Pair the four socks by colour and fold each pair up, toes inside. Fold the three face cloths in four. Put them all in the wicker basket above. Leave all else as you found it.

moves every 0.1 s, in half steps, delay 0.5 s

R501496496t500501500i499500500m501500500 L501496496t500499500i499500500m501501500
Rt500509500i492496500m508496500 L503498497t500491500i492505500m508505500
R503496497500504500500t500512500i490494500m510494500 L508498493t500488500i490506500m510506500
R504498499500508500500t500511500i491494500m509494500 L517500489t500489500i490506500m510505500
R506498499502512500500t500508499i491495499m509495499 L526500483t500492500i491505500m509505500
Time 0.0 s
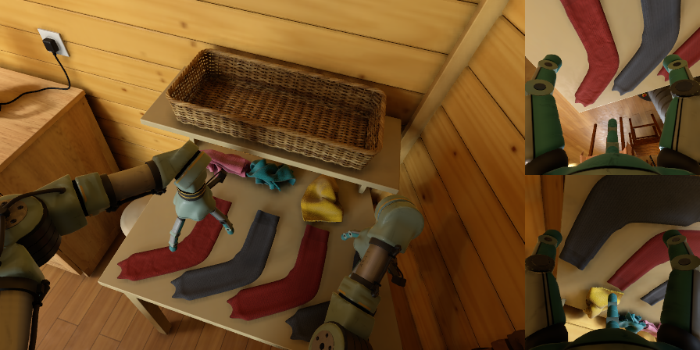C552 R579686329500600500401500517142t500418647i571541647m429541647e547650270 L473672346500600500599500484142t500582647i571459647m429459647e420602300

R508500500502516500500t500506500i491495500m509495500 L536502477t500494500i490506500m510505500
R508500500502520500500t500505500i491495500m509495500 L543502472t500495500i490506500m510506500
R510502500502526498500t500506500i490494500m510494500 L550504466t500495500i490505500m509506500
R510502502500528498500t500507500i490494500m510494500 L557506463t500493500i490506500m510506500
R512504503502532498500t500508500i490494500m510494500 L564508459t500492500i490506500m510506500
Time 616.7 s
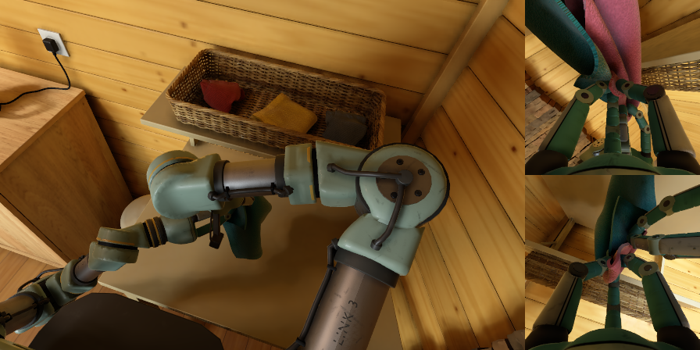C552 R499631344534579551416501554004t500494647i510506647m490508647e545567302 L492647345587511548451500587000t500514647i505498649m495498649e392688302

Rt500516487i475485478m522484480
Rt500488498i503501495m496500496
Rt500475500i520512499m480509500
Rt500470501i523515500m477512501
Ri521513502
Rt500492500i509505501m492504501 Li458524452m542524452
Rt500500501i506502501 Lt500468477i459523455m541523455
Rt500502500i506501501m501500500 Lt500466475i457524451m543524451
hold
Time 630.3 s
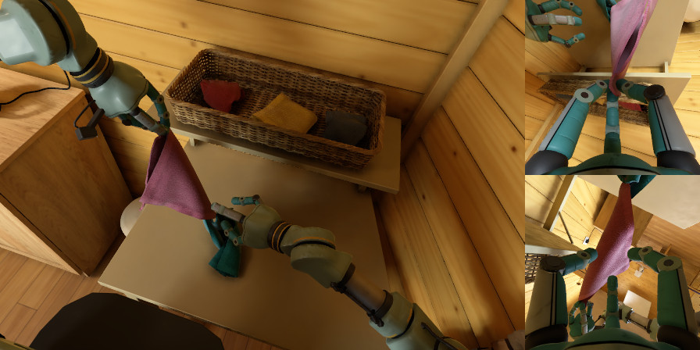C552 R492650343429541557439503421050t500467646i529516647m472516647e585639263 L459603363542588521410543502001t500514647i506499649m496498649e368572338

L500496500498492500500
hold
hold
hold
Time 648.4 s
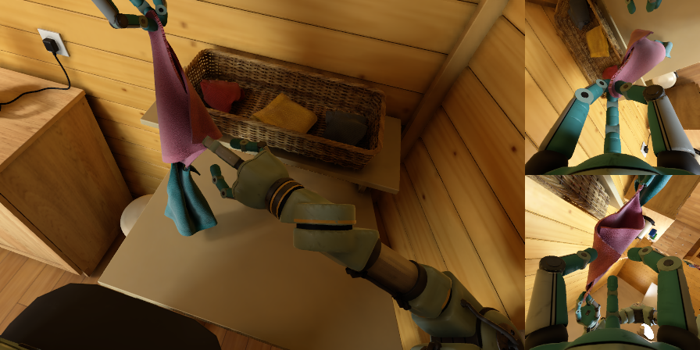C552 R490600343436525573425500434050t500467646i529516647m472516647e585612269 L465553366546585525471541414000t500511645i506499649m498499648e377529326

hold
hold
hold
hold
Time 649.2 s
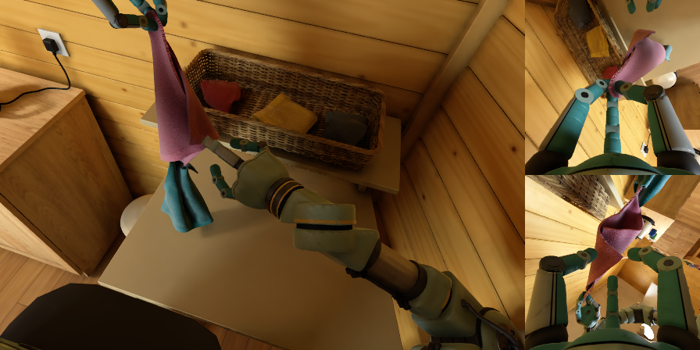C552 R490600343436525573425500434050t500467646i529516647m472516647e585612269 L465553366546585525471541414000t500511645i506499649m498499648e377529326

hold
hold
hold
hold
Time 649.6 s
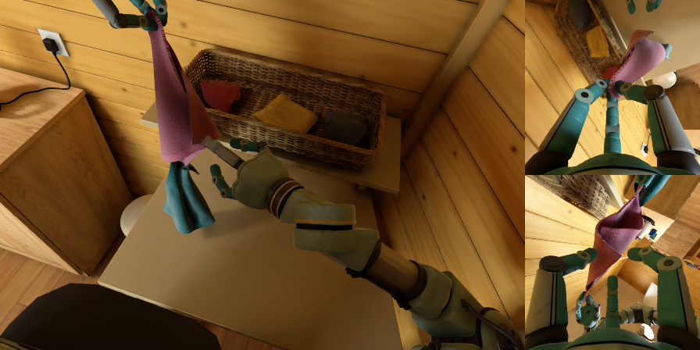C552 R490600343436525573425500434050t500467646i529516647m472516647e585612269 L465553366546585525471541414000t500511645i506499649m498499648e377529326

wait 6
L498496498498498498500
R498498498500502500500 L498496498497496497500
R498498500 L497498497495490497500
R498498500502504502500 L497498497492486498500
R498496502 L497498495490482498500
R500496502502506502500 L497496495489478496500
R500496502502506500500 L497496495487474495500
R500498502502506500500 L497496497485470495500
R500498502502506500500 L497498497483468494500
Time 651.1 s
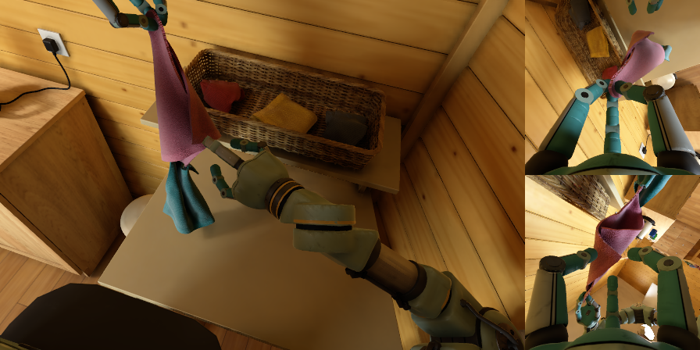C552 R490600343436525573425500434050t500467646i529516647m472516647e585612269 L465552366546585525474540412000t500511645i506499649m498499648e377529326

R499498504502508502500 L495498497483466492500
R499496504502508502500 L495496497481464492500
R499496504503508503500 L495498497479462491500
R499496504504508501500 L495496497479460493500
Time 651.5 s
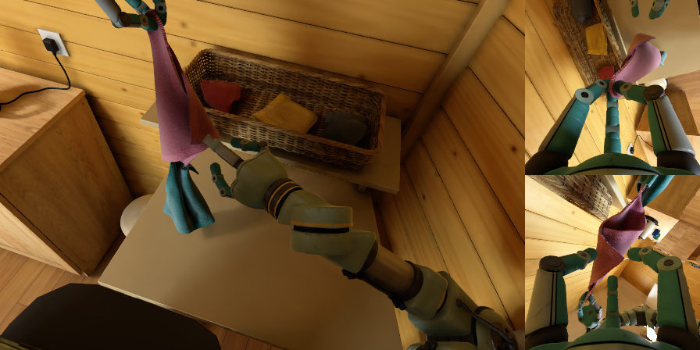C552 R490600344438524575423500436050t500467646i529516647m472516647e584613270 L464553366545586525485535408000t500510645i506499649m498499648e378527324

R499498504504508501500 L495498497479458493500
R499498504502510500500 L497496497479460493500e512496501
R499498504502510502500 L497498497479460491500
R499498504502508502500 L495498497479462491500e508506510
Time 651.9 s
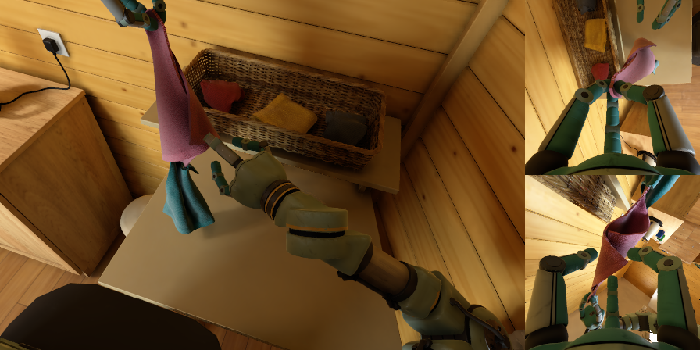C552 R491600345441522577421500439050t500467646i529516647m472516647e583615271 L464553366544586525504526403000t500510645i506499649m497499648e378525322

R499498504502508502500 L495498497481462492500e508506510
R499496504504508501500 L495496497481464494500
R500496502 L497496497483466494500
R500496502502506500500 L497498497483470494500e509502506
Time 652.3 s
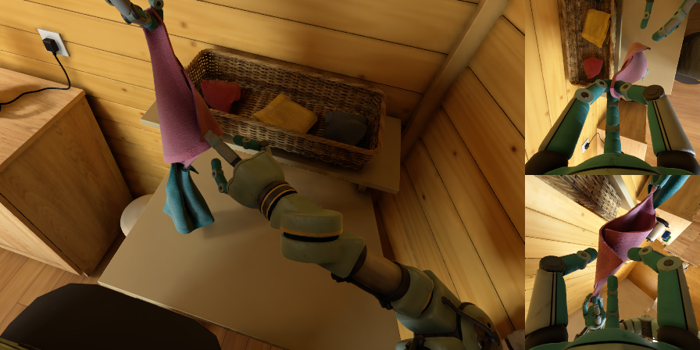C552 R491600346444520580418500443050t500467646i529516647m472516647e581617272 L463553366541588524527513405000t500510645i506499649m497499648e380523320

R500498502502506502500 L497498497485472495500e508508510
R500498502 L497498497489476496500
R500498502502504500500 L497498497491480496500
L498496498493486496500
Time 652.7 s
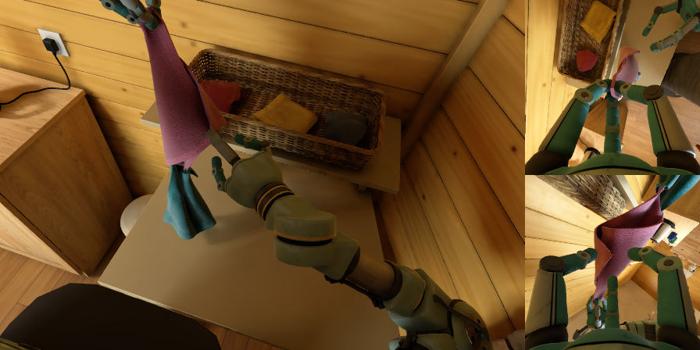C552 R491600347448519583415500447050t500467646i529516647m472516647e579619274 L463553366540589523547501412000t500510645i506499649m497499648e380523321

L499496496
R498496498500502500500 L499498496498496500500
hold
L498498498500498500500
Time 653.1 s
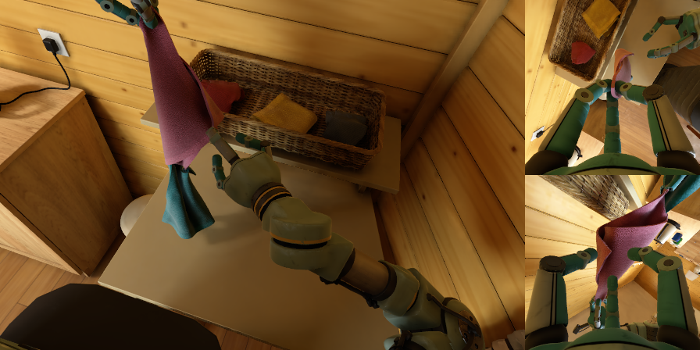C552 R491600348451518585413500450050t500467646i529516647m472516647e578621275 L462553366539590521561492421000t500510645i506499649m497499648e381523322

hold
hold
hold
hold
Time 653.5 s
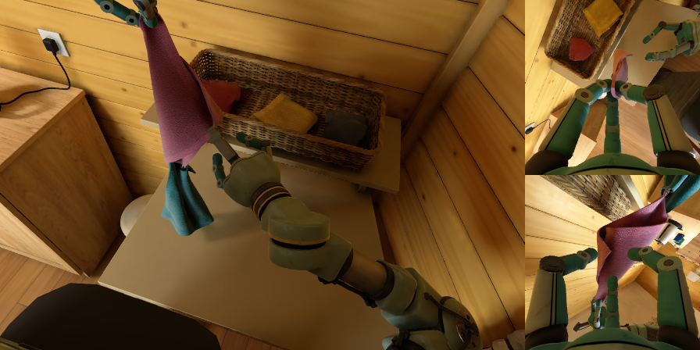C552 R492600348452517586413500451050t500467646i529516647m472516647e578621275 L462553366539590521566488426000t500510645i506499649m498499648e381523321

hold
hold
hold
hold
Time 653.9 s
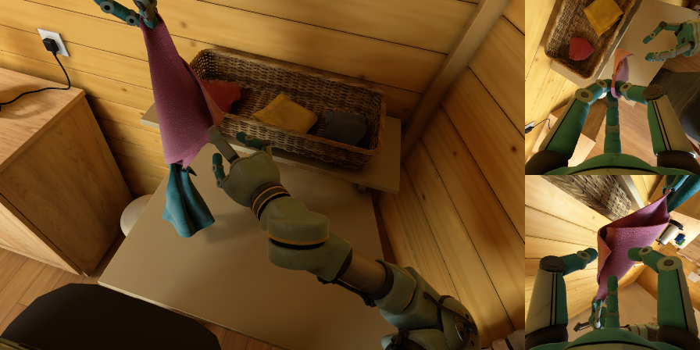C552 R492599348452517586413500451050t500467646i529516647m472516647e578621276 L462553366539590521566488426000t500510645i506499649m498499648e381523321

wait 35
Rt500492500i489494501m511493501
hold
Ri488494500m512493499
Ri491495499m508496499
Rt500499500
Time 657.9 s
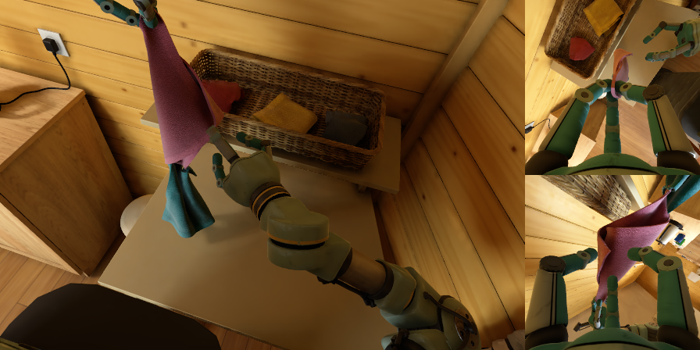C552 R492599348452517586413500451050t500467646i529516647m472516647e578621276 L462553366539590521566488426000t500510645i506499649m498499648e381523321

hold
hold
hold
hold
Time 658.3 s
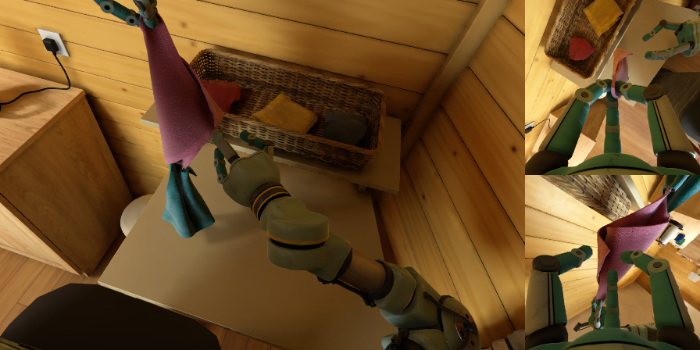C552 R492599348452517586413500451038t500459646i518510647m483510647e578621276 L462553366539590521566488426000t500510645i506499649m498499648e381523321

R494498501505500497500
R487496503508500493500
R479496510515498489500
R472494514520498482500
R467496520525498477500
R466494523530498476500
R472494525532498474500
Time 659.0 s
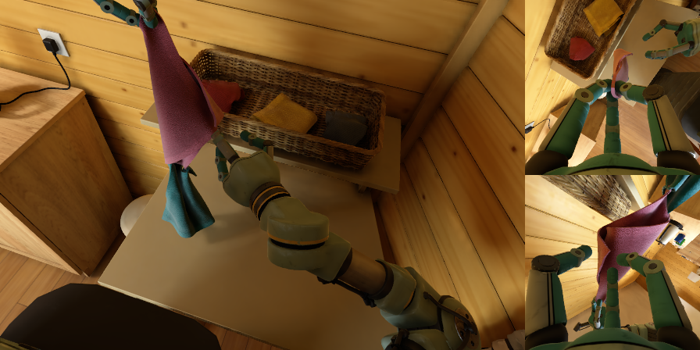C552 R492599348452517586413500451032t500459646i513508647m486508647e577621276 L462553366539590521566488426000t500510645i506499649m498499648e381523321

R478494526530500474500
R484496525524504474500
R490496527518510473500
R494494527514514474500
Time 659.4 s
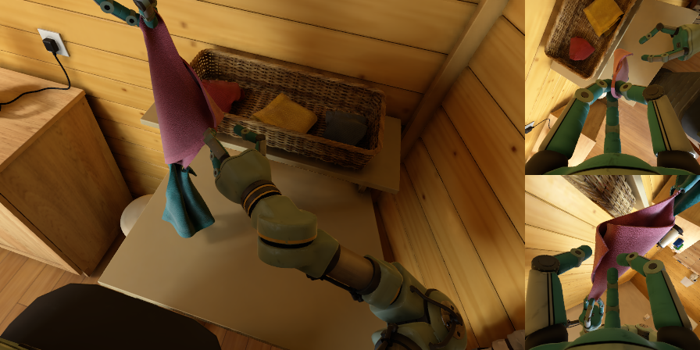C552 R488599351453513587414513451032t500459646i513508647m486508647e574624279 L462553366539590521566488426000t500510645i506499649m498499648e381523321

R498496530511518478500
R501496531507518487500
R503498531503518495500
R504498528500516500500
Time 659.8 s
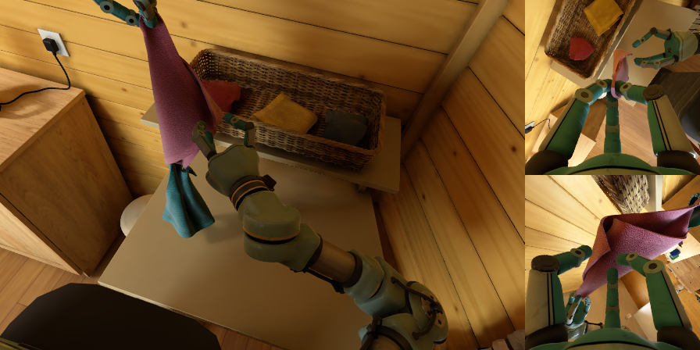C552 R484598356454505589417533455032t500459646i513508647m486508647e570626282 L462553366539590521566488426000t500510645i506499649m498499648e381523321

R506498522500514502500
R503498513
R503496505500506502500
R500496500
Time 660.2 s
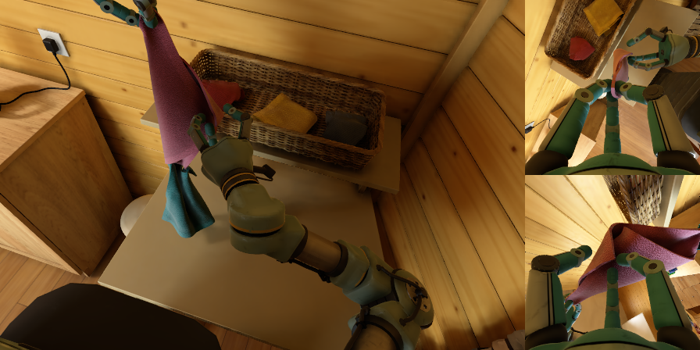C552 R484598361462504592419547465032t500459646i513508647m486508647e565626287 L462553366539590521566488426000t500510645i506499649m498499648e381523321

hold
hold
hold
hold
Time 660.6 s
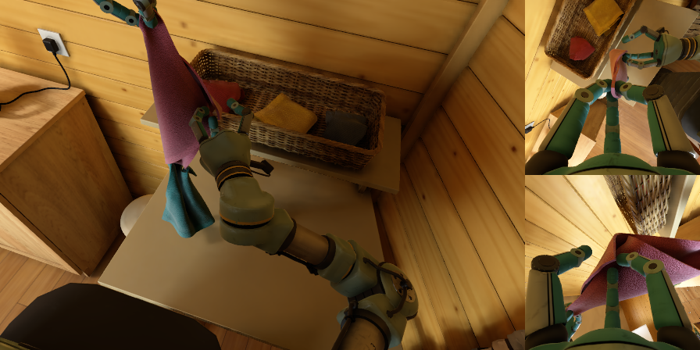C552 R485598366470504595416546471032t500459646i513508647m486508647e561628290 L462553366539590521566488426000t500510645i506499649m498499648e381523321

hold
hold
hold
hold
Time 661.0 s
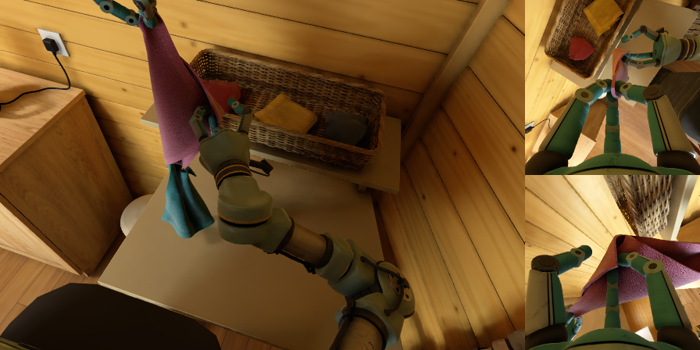C552 R485598366471504596416546472032t500459646i513508647m486508647e561628291 L462553366539590521566488426000t500510645i506499649m498499648e381523321

hold
hold
hold
R504498501
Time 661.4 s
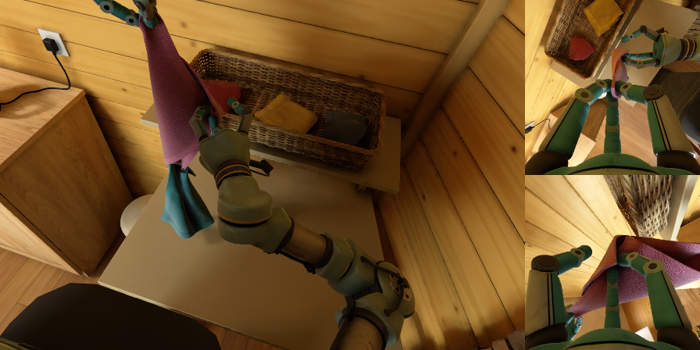C552 R485598366471504596416546472032t500459646i513508647m486508647e561628291 L462553366539590521566488426000t500510645i506499649m498499648e381523321

R507500504
R509500506
R509500506
hold
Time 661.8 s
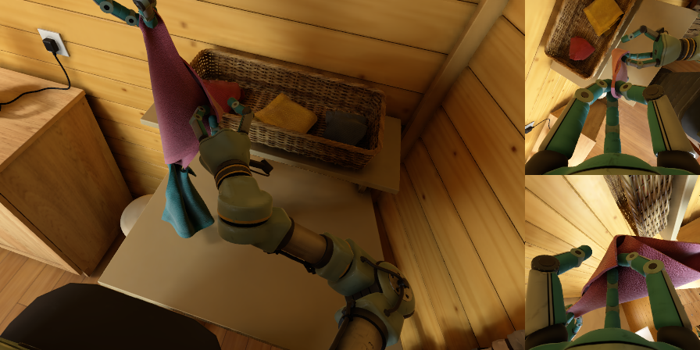C552 R485598366471504596416546472032t500459646i513508647m486508647e561628291 L462553366539590521566488426000t500510645i506499649m498499648e381523321

R504498501
hold
hold
hold
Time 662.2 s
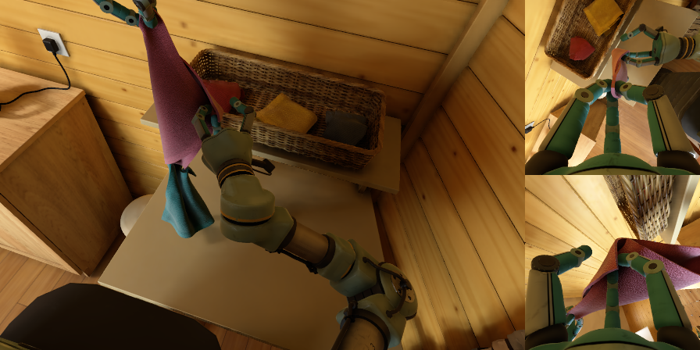C552 R486598367471504596416546472032t500459646i513508647m486508647e561628290 L462553366539590521566488426000t500510645i506499649m498499648e381523321

Rt500505500i496497500m505497500
hold
Rt500505500i495497500m505497499
Rt500505500i495497500m506497499
Rt500505500i495498500m505497500
Rt500505500i495497500m504497500
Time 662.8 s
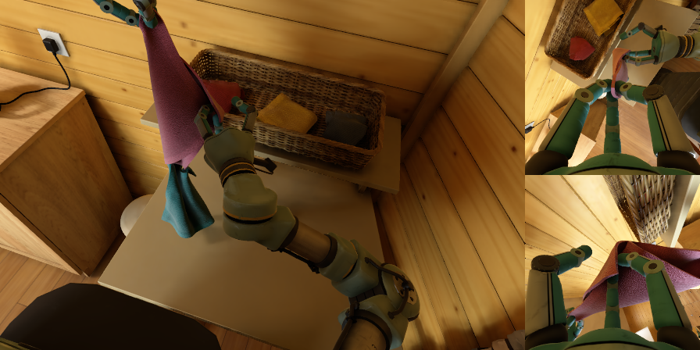C552 R486599368471504596416546472032t500459646i513508647m486508647e562628290 L462553366539590521566488426000t500510645i506499649m498499648e381523321

Rt500505500i494497499m505497499
Rt500505500i493497499m506497499
Rt500505500m507497499
Rt500505500
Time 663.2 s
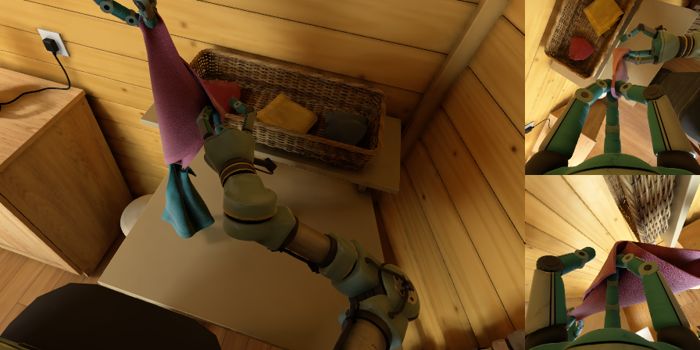C552 R487599368471504596416546472020t500465646i508504647m492505647e562628290 L462553366539590521566488426000t500510645i506499649m498499648e381523321

Rt500505500
Rt500505500
Rt500505500
Rt500505500
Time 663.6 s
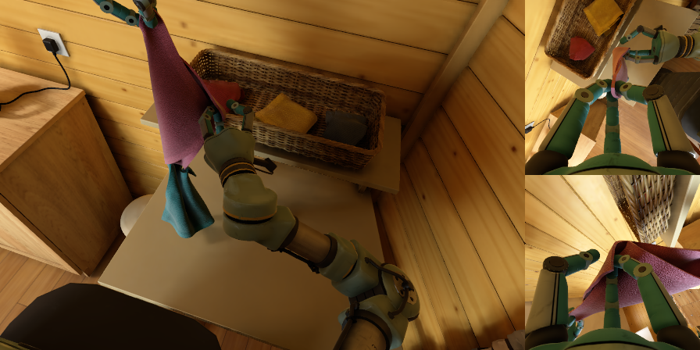C552 R486599368471504596416546472012t500472647i506502649m493502648e562628290 L462553366539590521566488426000t500510645i506499649m498499648e381523321

Rt500505500
Rt500505500
Rt500505500
Rt500506500
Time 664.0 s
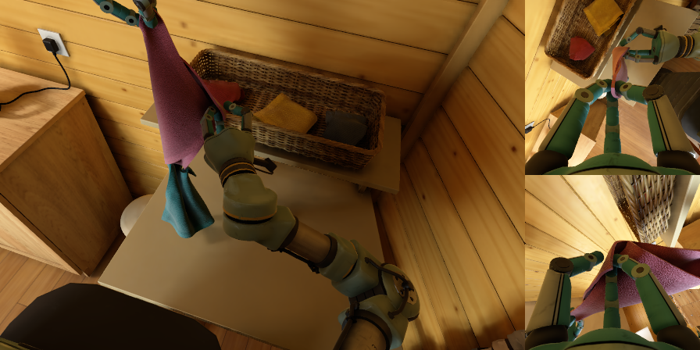C552 R486599368471504596416546472007t500478647i506501649m494501649e562628290 L462553366539590521566488426000t500510645i506499649m498499648e381523321

Rt500507499
Rt500503498i493497496m507497496
Rt500516492i477487484m523487484
Rt500528482i463479465m536479465
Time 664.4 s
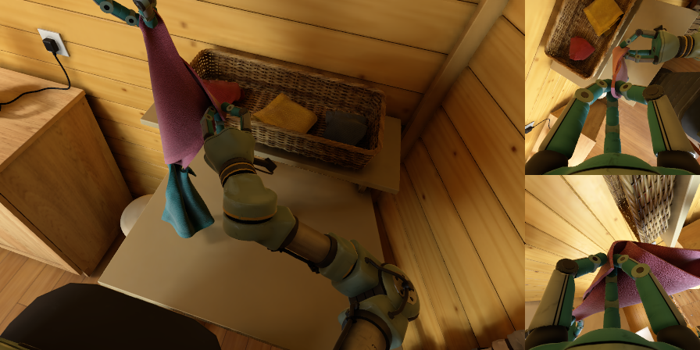C552 R486599368471504596416546472004t500483647i506501649m494501649e562628290 L462553366539590521566488426000t500510645i506499649m498499648e381523321

Rt500536474i456475450m543476450
hold
hold
hold
hold
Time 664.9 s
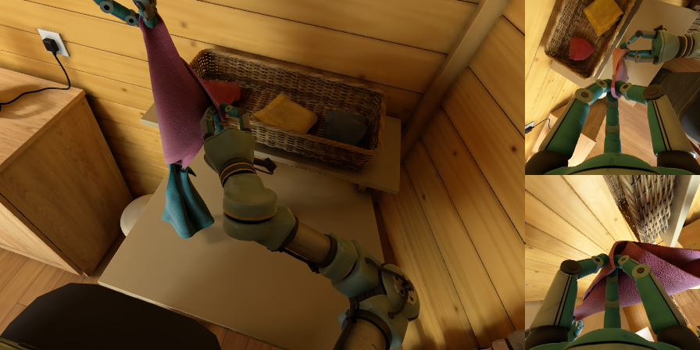C552 R486599368471504596416546472001t500486647i506503649m495502649e562628290 L462553366539590521566488426000t500510645i506499649m498499648e381523321

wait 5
L499498496500502500500
R501496496 L499498496500504500500
R501496494498498502500 L499498496502508500500
R504494493495498503500 L499498496503510503500
R504492491493498503500 L499500496507514504500
R506492491491498504500 L499500494509518504500
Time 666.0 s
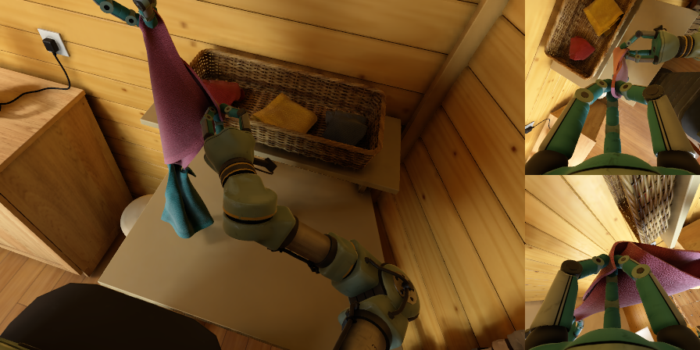C552 R486599368471504596416546472000t500487647i505503649m496501649e562628290 L462553366539590521566488426000t500510645i506499649m498499648e381523321

R508490491489498504500m542477451 L499502494509524504500
R508490490489498504500 L499502494511526504500
R509488488487498505500 L499502494511530506500
R509490488487498505500 L500502492513532507500
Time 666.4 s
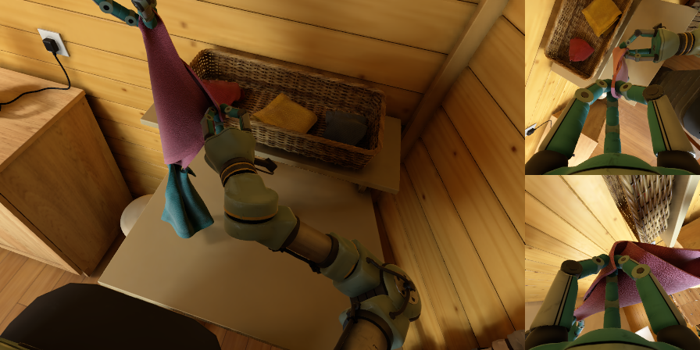C552 R487598367470505595415545471000t500487647i505503649m496501649e563627290 L462553366539590520564489424000t500510645i506499649m498499648e381523321

R509488488484498507500 L500504492513534507500
R511488486484498507500 L500504492515536507500
R511486486484496507500 L498504491517540508500i455523450
R512486484482496506500 L498506491517542508500
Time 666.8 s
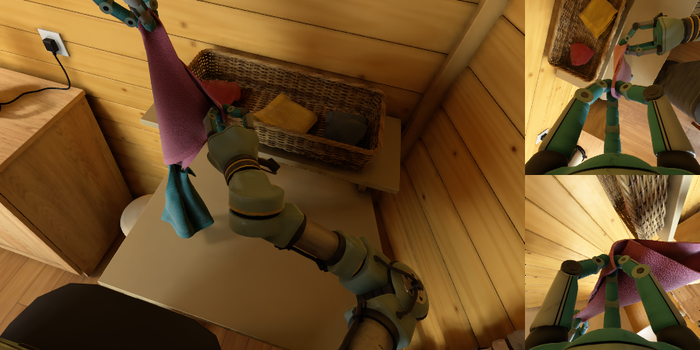C552 R488597366469510595415542468000t500487647i505503649m496501648e565624290 L462554365540590520554495416000t500510645i507499649m498499648e380525323

R512486484482496506500 L498506491517542508500
R514486485482496506500 L498506491516542510500
R512486484482496508500 L498504491516542510500
R514486485482496508500 L500504492518544510500
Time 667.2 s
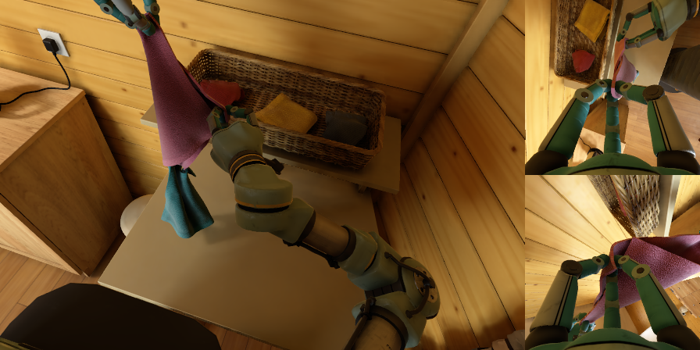C552 R489596364467516593414535464000t500487647i505503649m496501648e567619290 L462554365540590519538503407000t500510645i507499649m498499648e379527324

R512486484482498508500 L500504490517544508500
R512486484482496506500 L500506490517544508500
R512486484482496506500 L498506489517542508500
R512486484482496506500 L498506491517542508500
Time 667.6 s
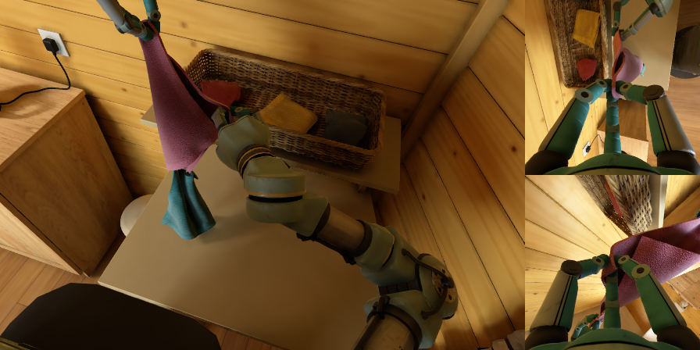C552 R491595362465524590414528459000t500487647i505503649m496501648e571613289 L462556364540590519514514402000t500510645i507499649m498498648e378530327

R512486484482498506500t500534475 L498506491517540508500
R512486484482498506500 L498506489517538508500
R510486484485496505500 L498506489515536507500
R510488484487496503500 L498504489513534507500
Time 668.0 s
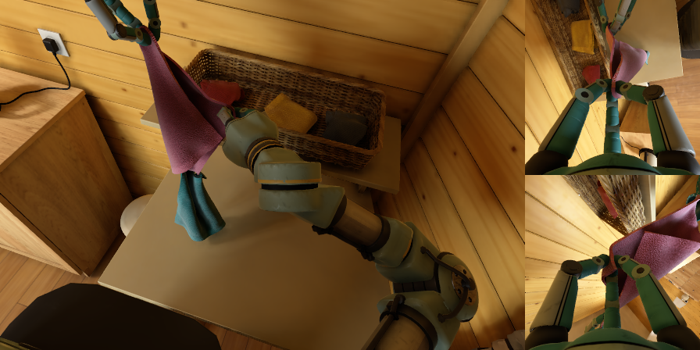C552 R494593360462532587413520454000t500487647i505503649m496501648e574607288 L462557363540590517489524403000t500510645i507499649m498498648e378533329

L497502493509524504500
R504494493496498499500
hold
hold
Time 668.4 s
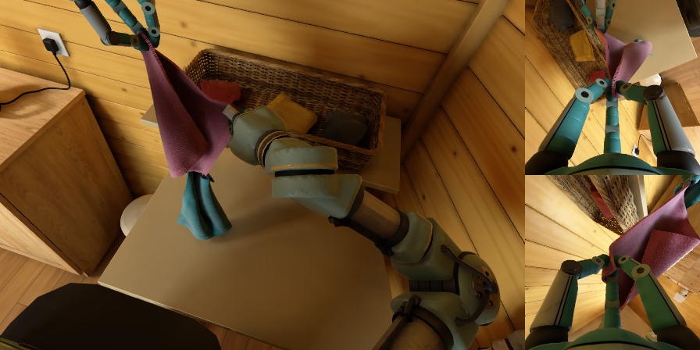C552 R496592358459539582413512451000t500487647i505503649m496501648e577601286 L462559361540590517466532411000t500510645i507500649m498498648e378535331

L499496496
hold
hold
hold
